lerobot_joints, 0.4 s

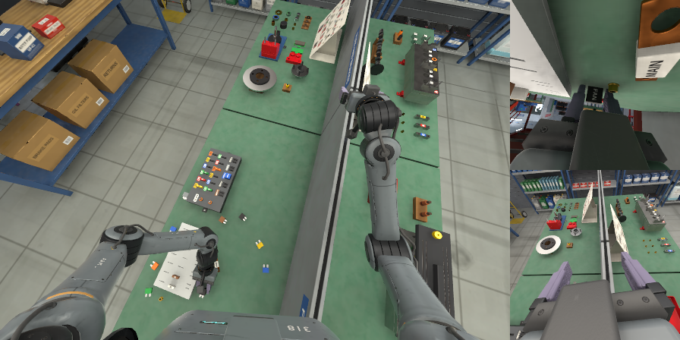R joints 25 20 -11 105 0 -70 20, 684 -314 512, 85 -19 -49, -16 -98 9, 94. L joints 28 28 -106 76 -69 -14 132, 1 223 18, -70 13 -70, -19 -98 0, 36. Torso joints 716. Base. Camera 216 3 973, 36 2 -93, 6 -100 0
{"right_j1.pos": 25.2, "right_j2.pos": 20.5, "right_j3.pos": -10.7, "right_j4.pos": 104.8, "right_j5.pos": -0.1, "right_j6.pos": -69.9, "right_j7.pos": 20.5, "right_grip.pos": 100, "left_j1.pos": 28.0, "left_j2.pos": 27.7, "left_j3.pos": -106.4, "left_j4.pos": 75.9, "left_j5.pos": -68.6, "left_j6.pos": -14.0, "left_j7.pos": 131.7, "left_grip.pos": 38, "t1.pos": 716.2, "forward.pos": 0.0, "left.pos": 0.0, "turn_left.pos": 0.0}

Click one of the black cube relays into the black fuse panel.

{"right_j1.pos": 25.2, "right_j2.pos": 20.5, "right_j3.pos": -10.6, "right_j4.pos": 104.9, "right_j5.pos": -0.2, "right_j6.pos": -70.0, "right_j7.pos": 20.4, "right_grip.pos": 100, "left_j1.pos": 27.8, "left_j2.pos": 27.8, "left_j3.pos": -106.5, "left_j4.pos": 76.0, "left_j5.pos": -68.2, "left_j6.pos": -14.4, "left_j7.pos": 131.8, "left_grip.pos": 0, "t1.pos": 715.9, "forward.pos": -0.1, "left.pos": 0.1, "turn_left.pos": 0.0}
